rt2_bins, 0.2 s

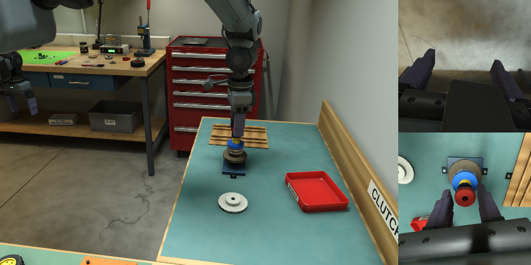R 164 -633 137, 0 0 -100, 93 37 0, 41. L 267 286 33, 0 0 -100, 0 -100 0, 94. Base. Camera -609 -759 522, 85 27 -46, 30 -95 0

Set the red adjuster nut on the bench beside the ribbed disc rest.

0 128 128 128 128 128 126 253 128 128 128 128 128 128 0 128 128 128
